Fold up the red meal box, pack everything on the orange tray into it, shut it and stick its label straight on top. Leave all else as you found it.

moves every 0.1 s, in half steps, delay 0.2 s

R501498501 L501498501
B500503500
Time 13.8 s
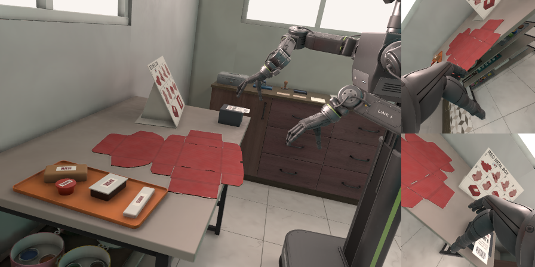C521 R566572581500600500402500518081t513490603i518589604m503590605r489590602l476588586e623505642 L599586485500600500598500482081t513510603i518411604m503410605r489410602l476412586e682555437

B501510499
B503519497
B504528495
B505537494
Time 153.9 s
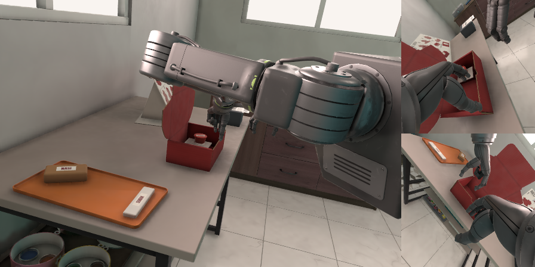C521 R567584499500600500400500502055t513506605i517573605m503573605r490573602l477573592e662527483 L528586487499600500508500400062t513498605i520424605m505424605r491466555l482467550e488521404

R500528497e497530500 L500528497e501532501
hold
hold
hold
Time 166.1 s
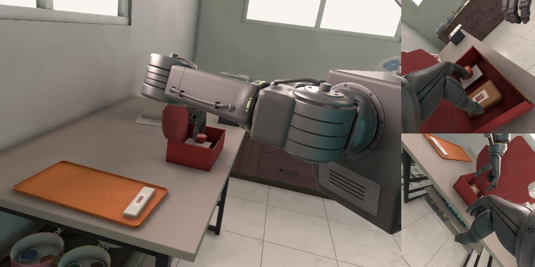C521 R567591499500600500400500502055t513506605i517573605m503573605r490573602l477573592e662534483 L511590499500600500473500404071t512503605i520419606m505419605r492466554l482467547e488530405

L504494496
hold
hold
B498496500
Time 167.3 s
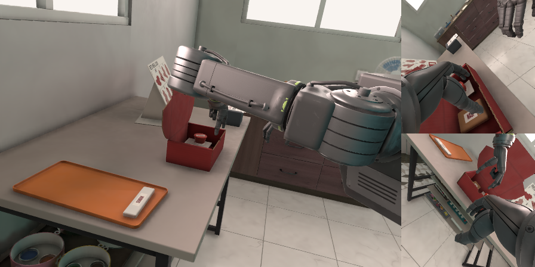C521 R580591499499600500400499502055t513506605i517573605m503573605r490573602l477573592e673534483 L527585498500600500473500404071t512503605i520419606m505419605r492466556l482467550e499527405

hold
hold
hold
hold
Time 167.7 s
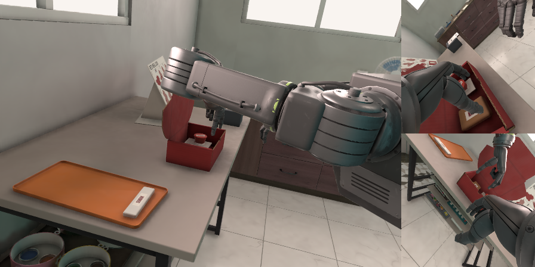C521 R578591499499600500400499502055t513506605i517573605m503573605r490573602l477573592e673534483 L526585498500600500473500404071t512503605i520419606m505419605r492466556l482467550e499527405

hold
hold
hold
hold
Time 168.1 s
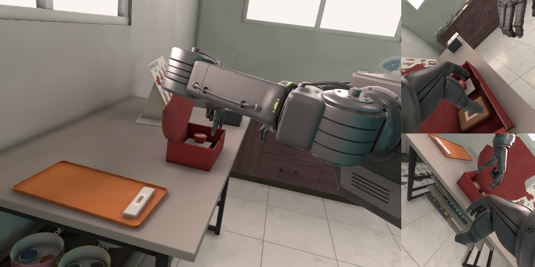C521 R578591499500600500400500502055t513506605i517573605m503573605r490573602l477573592e673534483 L526586498500600500473500404071t512503605i520419606m505419605r492466556l482467550e499527405

L491500483500490500500t500498500i500503500m500504500
L481502465500480500500t500492500i500508500m500509500
L470504447500470500500t500495500i500499500m500501500
L463504437500464500500t500495500i500502500m500502500r500500499l500500499
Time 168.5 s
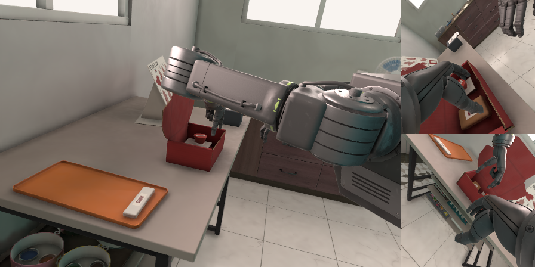C521 R578591499500600500400500502055t513506605i517573605m503573605r490573602l477573592e673534483 L525586497500600500476500403068t513501605i520421606m505421605r492466556l482467550e499527405

L460506432500460500500t500500499m500502500r499500500l501500500
L459506430500458500500t500497500i500503500m500505500
L459508427500458500500t500496500i500504500m500505500l500500501e473488447
L459506427500458500500
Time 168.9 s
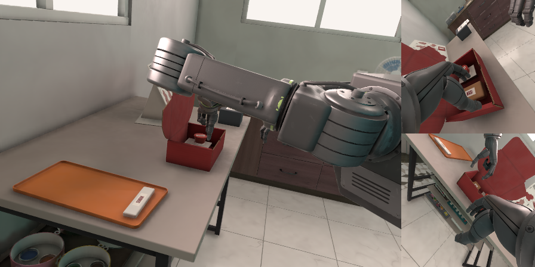C521 R578591499500600500400500502055t513506605i517573605m503573605r490573602l477573592e673534483 L518587486500600500497500400059t513496604i520425606m505425605r491466555l482467550e493523396

L457506426500456500500i500503500r501500500
L457506429500456500500t500498500i500500499m500502500
L457508429499456499500t500493500i500502500m500504500r500500498l501500499
L457508429499458499500t500499500i500501500m500501500r500500499l501500500
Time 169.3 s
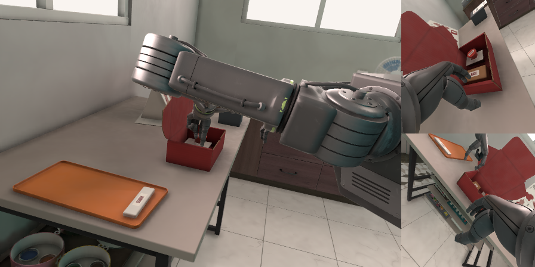C521 R578591499500600500400500502055t513506605i517573605m503573605r490573602l477573592e673534483 L511588474500600501523501403051t513492605i520428606m505429605r492466556l482467550e488522386

L459508427499458499500t500501500i500502500m500499500r500500501
L459506427499456501500i500501500r500500501e487506452
L459506427499456501500e489502451
L457506429499456501500e490504452
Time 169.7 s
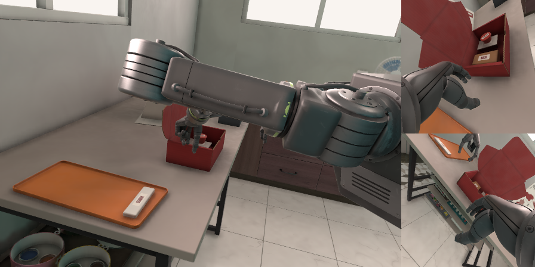C521 R578591499500600500400500502055t513506605i517573605m503573605r490573602l477573592e673534483 L503590462501600501547500412048t513490605i520430605m505431605r492466555l483467550e484523375

L457508429499458501500e493504455
L457508429497458500500
L457508429499458499500
L459506427500456500500
